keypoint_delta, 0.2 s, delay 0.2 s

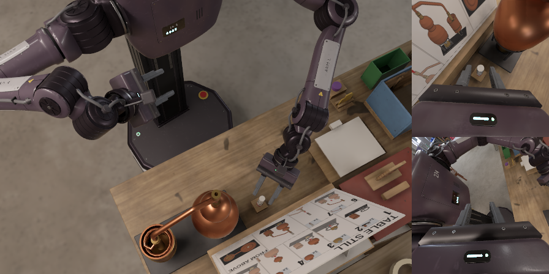R -103 790 453, 52 54 66, 43 51 -75, 42. L 164 1162 289, -36 74 -57, -85 0 53, 42. Base. Camera 2022, -1 93 38, 100 1 0

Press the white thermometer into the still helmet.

R500500500 L495524492499500499499499499 B500500500
